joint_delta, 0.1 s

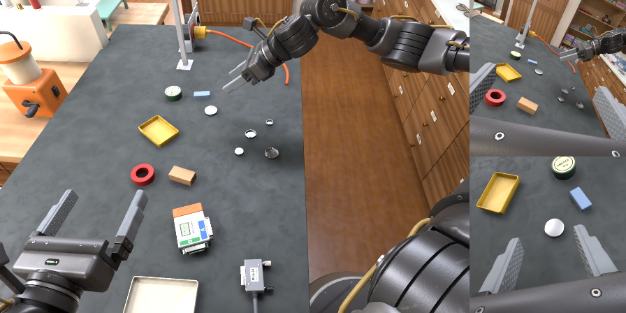R joints 69 5 -53 77 -63 -39 -92, 679 77 121, 53 51 -67, 67 -74 -4, 58. L joints -18 54 56 115 -60 31 -104, 424 472 239, 72 -69 -7, -67 -72 18, 110. Torso joints 697. Camera 115 437 616, 54 -34 -77, -57 -82 -3

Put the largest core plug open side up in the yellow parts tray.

R529416460333538475487500
